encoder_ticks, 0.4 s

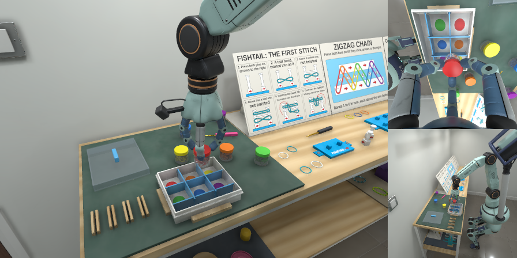R joints -22 3 115 -6 52 56, 358 138 125, 0 -1 -100, 86 -51 1, 37, tips 0 -26 146, 23 13 146, -23 13 146. Torso joints 161. Base. Camera -40 334 440, 79 -35 -51, -41 -91 0
1802,2083,3357,1980,2635,2683,37,0,-26,146,23,13,146,-23,13,146,161,0,0,2048

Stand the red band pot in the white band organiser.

1720,2168,3266,1977,2643,2593,22,0,-18,143,12,7,142,-13,8,142,161,0,0,2048
